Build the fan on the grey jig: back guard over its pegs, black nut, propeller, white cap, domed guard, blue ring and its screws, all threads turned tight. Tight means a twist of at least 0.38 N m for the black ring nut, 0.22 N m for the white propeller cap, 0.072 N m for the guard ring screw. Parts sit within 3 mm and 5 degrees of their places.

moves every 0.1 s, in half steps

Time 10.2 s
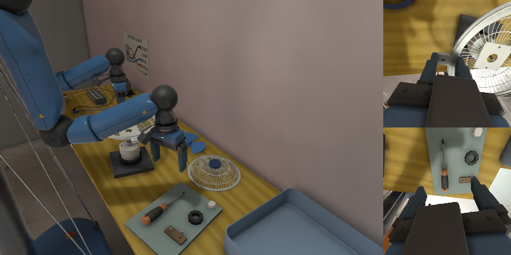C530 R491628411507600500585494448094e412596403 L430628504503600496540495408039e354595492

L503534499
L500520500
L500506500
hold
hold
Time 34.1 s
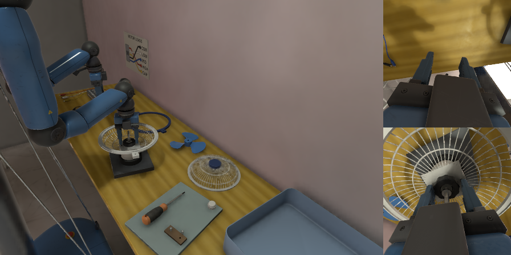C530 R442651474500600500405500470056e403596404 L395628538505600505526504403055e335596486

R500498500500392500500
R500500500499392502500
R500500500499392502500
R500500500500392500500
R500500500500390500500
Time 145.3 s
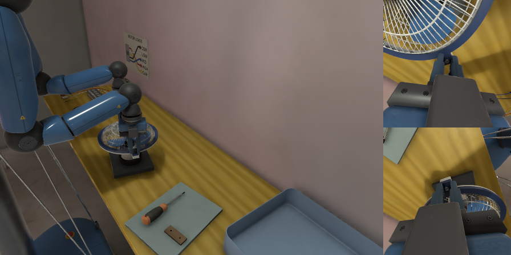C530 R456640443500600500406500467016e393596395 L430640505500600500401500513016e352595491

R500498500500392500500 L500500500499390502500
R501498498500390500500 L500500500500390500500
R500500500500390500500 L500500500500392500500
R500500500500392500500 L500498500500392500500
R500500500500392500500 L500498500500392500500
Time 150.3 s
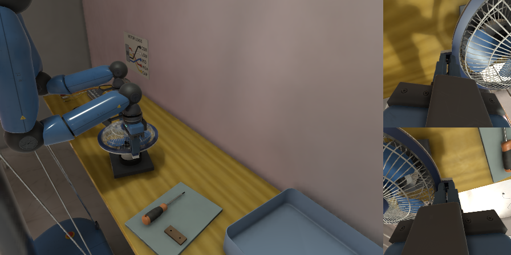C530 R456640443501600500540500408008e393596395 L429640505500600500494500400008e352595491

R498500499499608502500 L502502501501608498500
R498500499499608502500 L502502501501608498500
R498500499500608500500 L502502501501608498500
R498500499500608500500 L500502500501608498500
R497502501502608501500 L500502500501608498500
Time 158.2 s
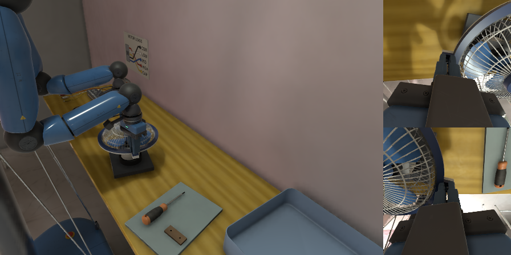C530 R456640443500600500567500425008e393596395 L430640505500600500526500403008e352595491

R498500499502608501500 L500500500501610498500
R498500499499608502500 L500500500499610497500
R500500500499608502500 L500500500500608500500
R500500500500608500500 L500500500500608500500
R500500500500610500500 L500500500500610500500
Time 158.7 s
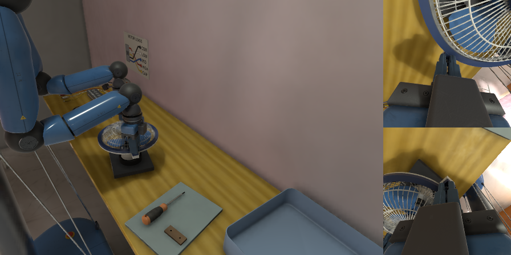C530 R456640443500600500469500405008e393596395 L430640505500600500429500429008e352595491

R500500500500610500500 L500500500500610500500
R500500500500608500500 L500500500500608500500
R500500500500608500500 L500500500498608499500
R500500500500608500500 L500500500498610499500
R500500500500608500500 L500500500501610498500
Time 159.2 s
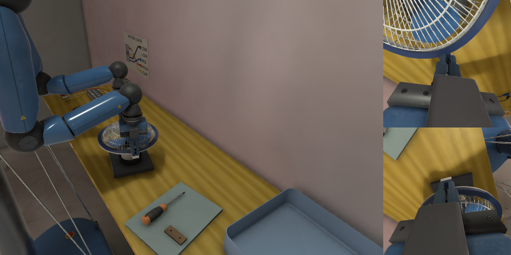C530 R456640443500600500402500479008e393596395 L430640505500600500403500526008e352595491

R500500500500610500500 L500500500501610498500
R500500500500610500500 L500500500500610500500
R500500500500608500500 L500500500500608500500
R500500500500588500500 L500500500498588499500
R500500500500544500500 L500500500500544500500
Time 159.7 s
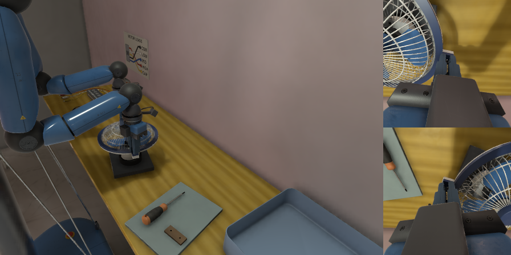C530 R456640443500600500424500565008e393596395 L430640505500600500461500592008e352595491

hold
hold
R500500500500500500508 L500500500500500500508
hold
hold
hold
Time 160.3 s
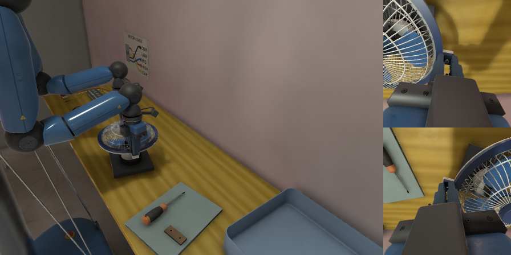C530 R456640443500600500425500566012e393596395 L430640505500600500463500593016e352595491

hold
hold
R500498500500494500500 L500500500500494500500
R500498500500458500500 L500500500500458500500
R500500500500416500500 L500500500500416500500
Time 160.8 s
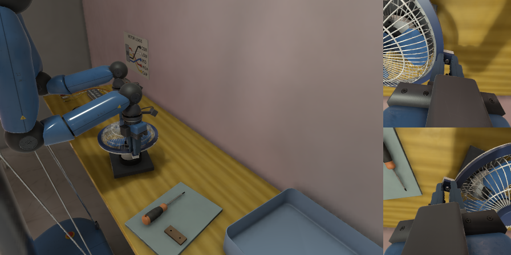C530 R456640443500600500417500555016e393596395 L430640505500600500450500587016e352595491

R500500500500396500500 L500500500500396500500
R500500500500392500500 L498500499500392500500
R500500500500390500500 L498500499500390500500
R500500500500390500500 L500500500500392500500
R498498499500392500500 L500500500498392499500
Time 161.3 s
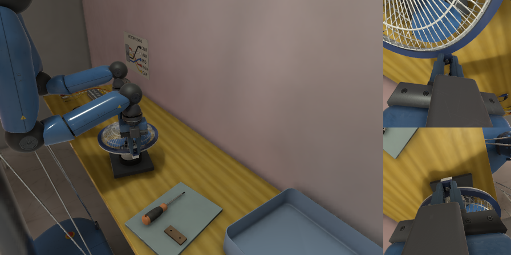C530 R456640443500600500410500457016e393596395 L430640505500600501400500503016e352595491

R498498499500392500500 L500500500498390499500
R500500500500392500500 L500500500499392502500
R500500500500392500500 L500500500499392502500
R500500500500392500500 L500502500500392500500
R500500500500390500500 L500500500500392500500
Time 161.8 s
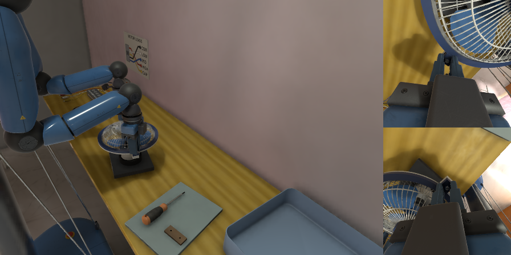C530 R456640443500600500492500400016e393596395 L430640505500600500448500415016e352595491

R500500500500390500500 L498500499499390502500
R500500500500392500500 L498500499499390502500
R500500500500392500500 L500500500500392500500
R500500500500392500500 L500500500500392500500
R500498500500392500500 L500500500500392500500
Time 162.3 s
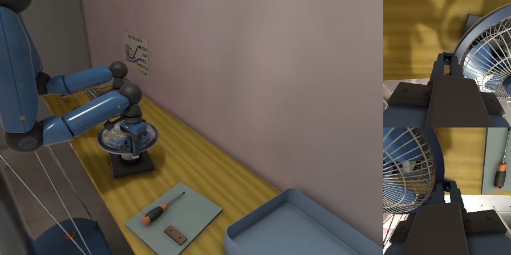C530 R456640443500600500582500443016e393596395 L430640505500600500548500412016e352595491

R500498500500392500500 L500500500500392500500
R500500500500392500500 L500500500500392500500
R500500500500392500500 L500500500500392500500
R500500500500390500500 L500500500500390500500
R500500500498390499500 L501500498498390499500
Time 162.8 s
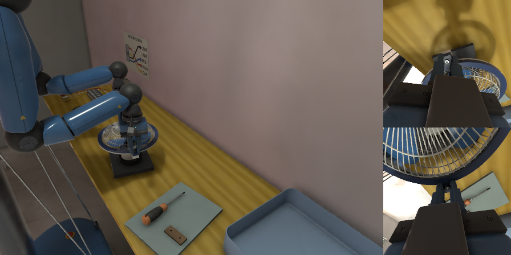C530 R456640443500600500590500543016e393596395 L430640505500600501600500498016e352595491

R500500500500392500500 L501500498498392499500
R500498500500392500500 L498500499499392502500
R498498499500392500500 L500500500499392502500
R498500499500392500500 L500500500500392500500
R500500500500392500500 L500500500500392500500
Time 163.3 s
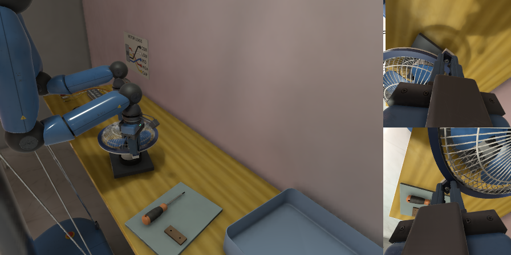C530 R456640443500600500508500600016e393596395 L430640505500600500552500585016e352595491

R500500500500396500500 L497500501500396500500
R500500500500434500500 L497500501500432500500
R500500500500476500500
hold
hold
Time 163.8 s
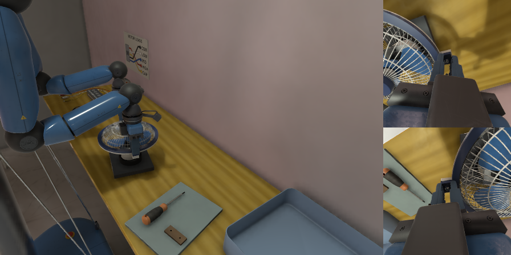C530 R456640443500600500458500591016e393596395 L430640505500600500504500600016e352595491

R500498500500502500491 L500500500500500500491
hold
hold
hold
hold
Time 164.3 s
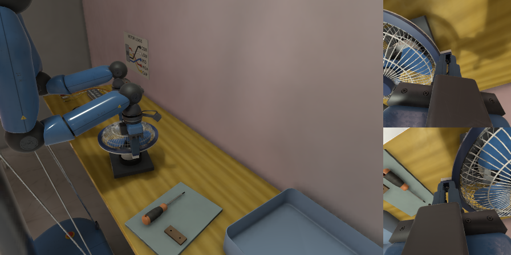C530 R456640443500600500459500591008e393596395 L430640505500600500504500600008e352595491

hold
R500500500500504500500 L500502500500504500500
R500500500500542500500 L500502500500542500500
R500500500500586500500 L500502500500586500500
R500500500500604500500 L500502500500604500500
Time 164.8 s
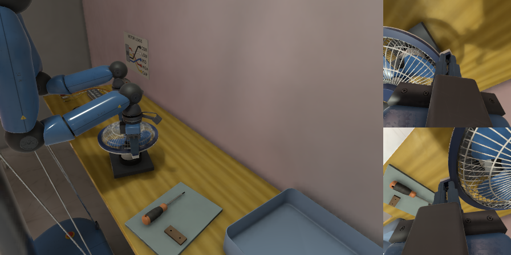C530 R456640443500600500491500600008e393596395 L430640505500600500536500593008e352595491

R500500500501608498500 L500500500500610500500
R500500500501608498500 L500500500501610498500
R500500500500608500500 L500500500501608498500
R500500500500610500500 L500500500500610500500
R500500500500610500500 L500500500500610500500
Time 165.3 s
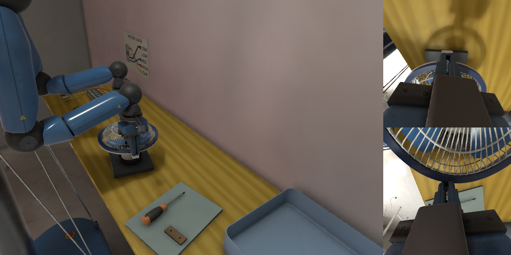C530 R456640443500600500581500558008e393596395 L430640505500600500599500515008e352595491

R500500500500608500500 L500500500500608500500
R500500500500608500500 L500500500500608500500
R500500500500608500500 L500500500500610500500
R500500500500608500500 L500500500500610500500
R500500500500608500500 L500500500498610499500
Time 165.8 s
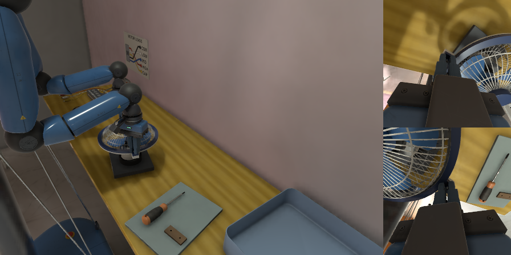C530 R456640443500600500591500459008e393596395 L430640505500600500563500422008e352595491

R500500500500608500500 L500500500498608499500
R500500500500610500500 L500500500500608500500
R500500500500610500500 L500500500500610500500
R500500500500608500500 L500500500500610500500
R500500500500608500500 L500500500501608498500
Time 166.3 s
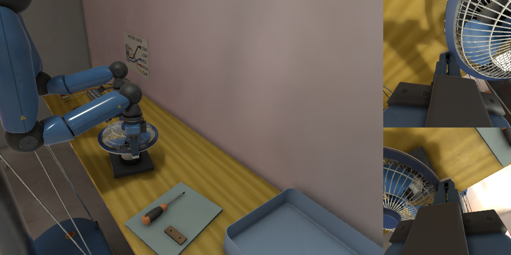C530 R456640443500600500510500401008e393596395 L430640505500600500464500407008e352595491

R500500500500608500500 L500500500501608498500
R500500500500608500500 L500500500500608500500
R500500500500610500500 L500500500500610500500
R500500500500610500500 L500500500500610500500
R500498500500608500500 L500500500501608498500
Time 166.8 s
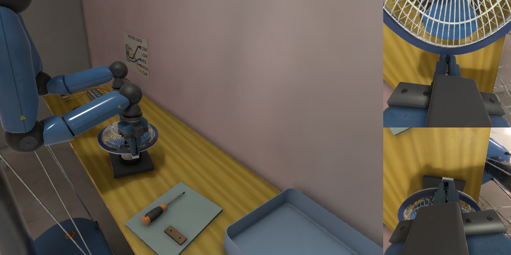C530 R456640443500600500419500442008e393596395 L430640505499600500401500484008e352595491

R500498500500608500500 L500500500499608497500
R500498500500608500500 L500500500500610500500
R500498500500608500500 L500500500500610500500
R500498500500608500500 L500500500500608500500
R500498500500604500500 L500500500501602498500
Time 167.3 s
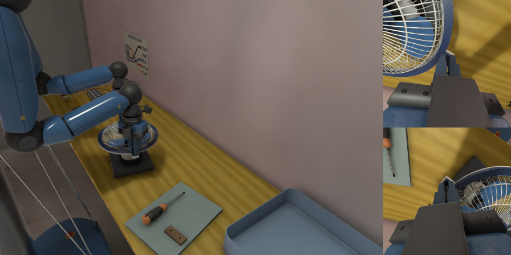C530 R456640443500600500409500541008e393596395 L430640505499600500437499578008e352595491

R500498500500568500500 L500500500498568499500
R500498500500524500500
L500500500500504500500
hold
hold
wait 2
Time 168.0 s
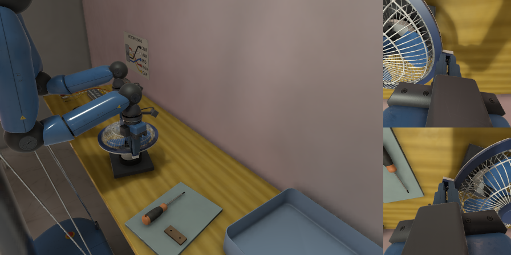C530 R456640443500600500425500566008e393596395 L430640505500600500463500593008e352595491

hold
R500496500
hold
hold
R500496500500500500508 L500500500500500500508
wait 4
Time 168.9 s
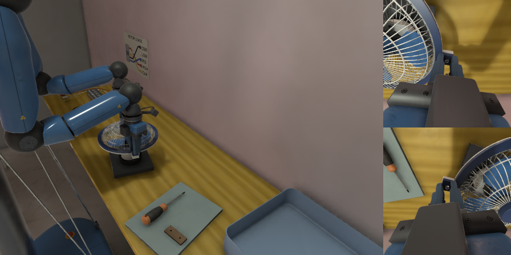C530 R456640443500600500425500566016e393596395 L430640505500600500463500593016e352595491

R498500499
R498502499500478500500 L500500500500478500500
R498500499500436500500 L500500500500436500500
R500500500500404500500 L500500500500404500500
R500500500500392500500 L499500502500392500500
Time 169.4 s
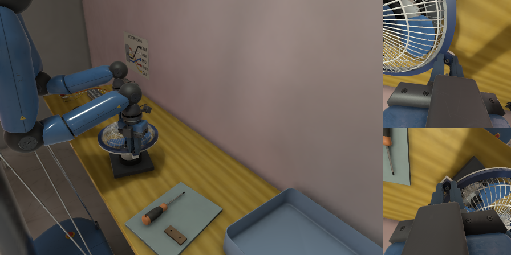C530 R456640443500600500402500518016e393596395 L430640505500600500421500561016e352595491

R500500500500392500500 L499500502500392500500
R500500500500392500500 L498500499500392500500
R500500500500392500500 L499500497499392502500
R500498500500392500500 L501500498499390502500
R500498500500392500500 L500500500500392500500
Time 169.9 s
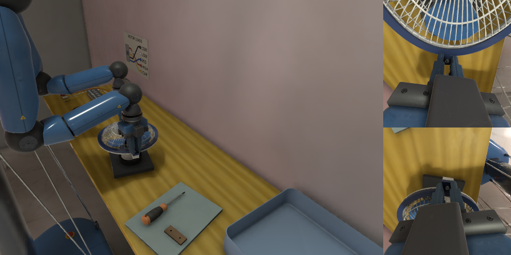C530 R456640443500600500435500424016e393596395 L430640505500600500408500461016e352595491

R500500500500390500500 L498500499500392500500
R498500499500392500500 L498500499500392500500
R498500499500392500500 L500500500500392500500
R500500500500392500500 L500500500500392500500
R500500500500392500500 L500500500499390502500
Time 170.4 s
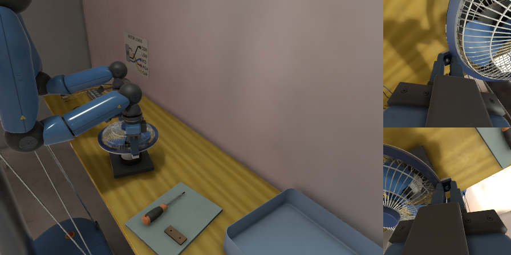C530 R456640443500600500533500406016e393596395 L429640505500600500487500401016e352595491

R500498500500392500500 L500500500499390502500
R500498500500392500500 L500500500500392500500
R500500500500390500500 L500500500500392500500
R500500500500390500500 L500500500500392500500
R500500500500392500500 L500500500500392500500
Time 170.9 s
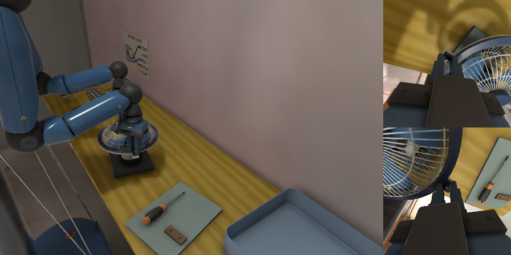C530 R456640443499600500598501482016e393596395 L430640505500600500579500439016e352595491

R500500500500392500500 L500500500500392500500
R500500500501392498500 L500500500500392500500
R500498500501392498500 L500500500500390500500
R498498499500392500500 L498500499500390500500
R498500499500392500500 L498500499500392500500
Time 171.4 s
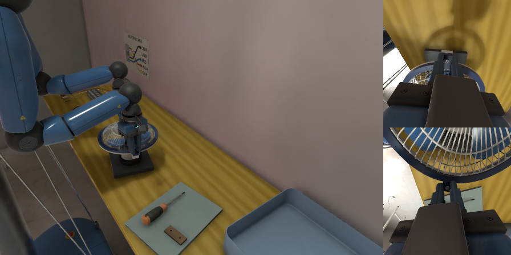C530 R456640443500600500565500576016e393596395 L430640505500600500592500539016e352595491

R500500500500392500500 L500500500500392500500
R500500500500392500500 L500500500498392499500
R500500500500392500500 L500500500498392499500
R500500500500390500500 L500500500500392500500
R500500500500412500500 L500502500499412502500
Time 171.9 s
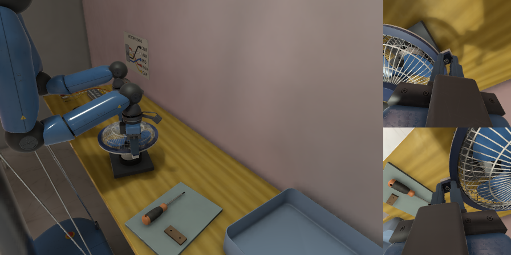C530 R456640443500600500469500595016e393596395 L430640505500600500515500599016e352595491

R500498500500456500500 L498500499499456502500
hold
hold
L500500500500500500500
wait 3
R500502500
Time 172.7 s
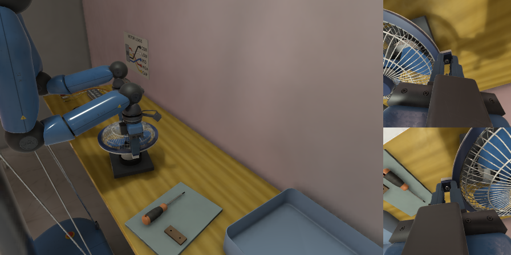C530 R456640443500600500459500591016e393596395 L430640505500600500504500600016e352595491

hold
hold
hold
R498500499500500500484 L500500500500500500484
hold
hold
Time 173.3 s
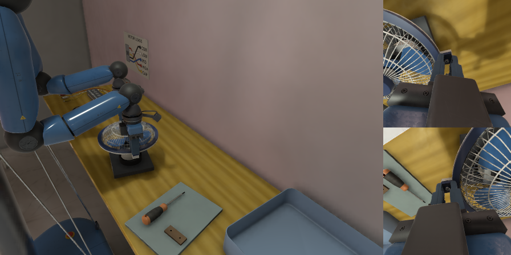C530 R456640442500600500459500591016e393596395 L430640505500600500504500600009e352595491

hold
hold
hold
R500500500500520500500 L500500500500522500500
R500500500500564500500 L500500500501564498500
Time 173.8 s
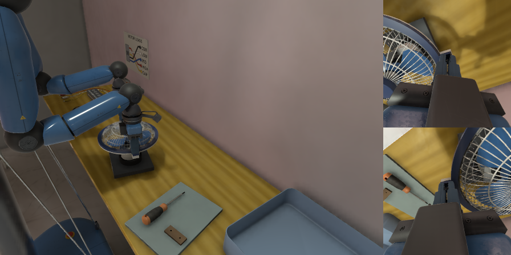C530 R456640443499600500471500596007e393596395 L430640505500600500518500598008e352595491

R500500500500598500500 L500500500501596498500
R500500500500608500500 L500500500500608500500
R500500500500608500500 L500500500500610500500
R501500498498608499500 L500500500500610500500
R501500498498608499500 L500500500500608500500
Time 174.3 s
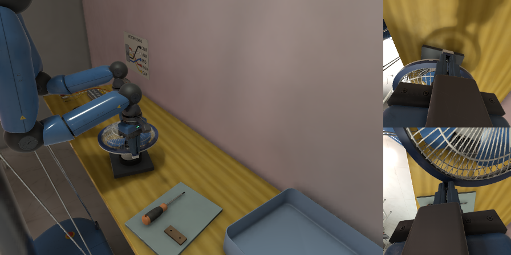C530 R456640443500600500567500574007e393596395 L430640505500600500593500536008e352595491

R501498498500608500500 L500500500498608499500
R501498498500610500500 L500500500498610499500
R501498498500610500500 L500500500501610498500
R499498497500608500500 L500500500501610498500
R499498497500610500500 L500500500500612500500
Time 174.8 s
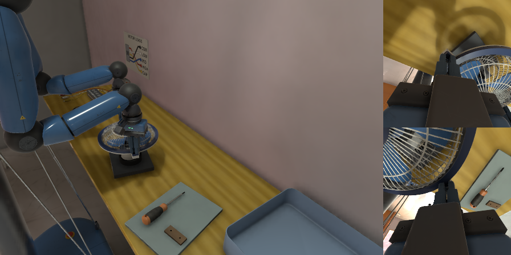C530 R456640443500600501598500480007e393596395 L430640505500600500578500438008e352595491

R499498497499610502500 L500500500500612500500
R498498499499610502500 L498500499500610500500
R498500499500612500500 L498500499500610500500
R498500499500612500500 L498500499500612500500
R498500499500590500500 L498500499500590500500
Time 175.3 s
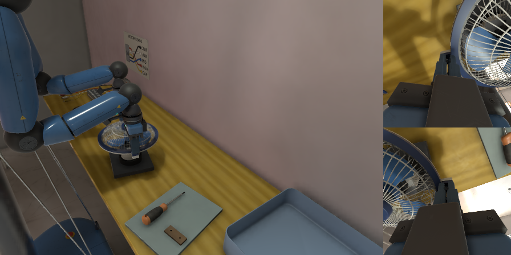C530 R456640443500600500534500406007e393596395 L430640505500600500487500401008e352595491

R498500499499546502500 L500500500500546500500
L500500500500514500500
hold
R498500499500502500500
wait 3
L497502501
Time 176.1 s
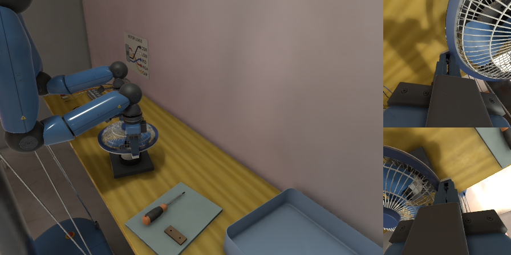C530 R456640443500600500522500402007e393596395 L430640505500600500476500403008e352595491

hold
hold
R498500499500546500500 L497502501500548500500
R498500499500594500500 L497502501501594498500
R500500500500610500500 L499502502501608498500
R500500500500602500500 L500502500500602500500
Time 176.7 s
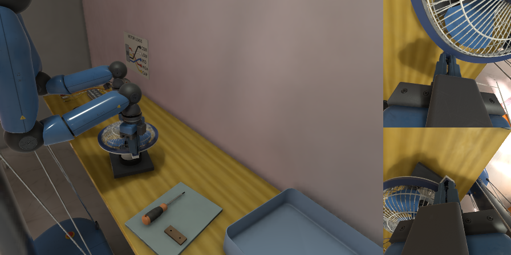C530 R455640443500600500459500409008e393596395 L429640505500600500422501437008e352595491

R503500499500564500500 L501502498500566500500
hold
R501500498500506500500 L499502497500506500500
hold
hold
L501500498500500500500
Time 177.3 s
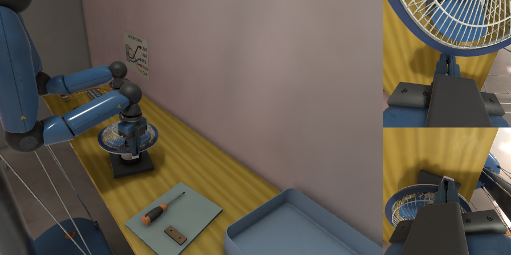C530 R455640443499600500442500418007e393596395 L430640505500600500412501453008e352595491

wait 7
R501500498501500498517 L501500498500500500517
hold
hold
hold
hold
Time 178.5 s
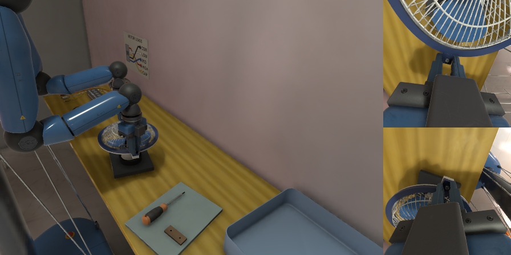C530 R455640443500600500442500419022e393596395 L430640505500600501412501453025e352595491

hold
hold
R500488500 L499490502
R500472500 L497474501
R506462494500492500500 L495462504499494502500
